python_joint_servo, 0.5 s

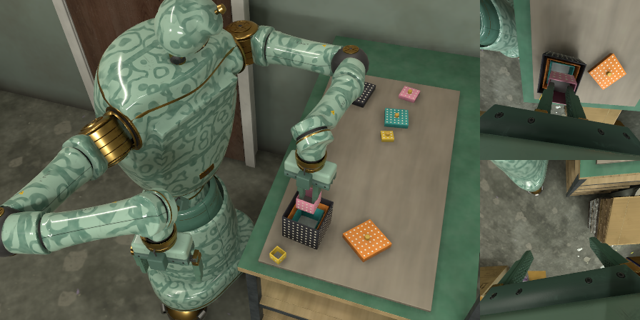R joints 141 74 -112 124 -115 118 -111, 418 -339 190, 1 0 -100, 87 50 0, 110. L joints 109 17 -86 95 133 -115 40, 504 27 148, 1 -1 -100, 97 24 1, 23. Torso joints 206. Camera 927 -596 1121, -48 46 -74, 74 67 -7
right.servo_j([2.462, 1.292, -1.952, 2.160, -2.000, 2.057, -1.940])
right.gripper.move(0.110)
left.servo_j([1.907, 0.297, -1.508, 1.660, 2.316, -2.004, 0.703])
left.gripper.move(0.023)
torso.move(0.206)

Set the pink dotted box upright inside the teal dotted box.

left.servo_j([1.794, 0.298, -1.530, 1.672, 2.169, -1.939, 0.673])
left.gripper.move(0.027)
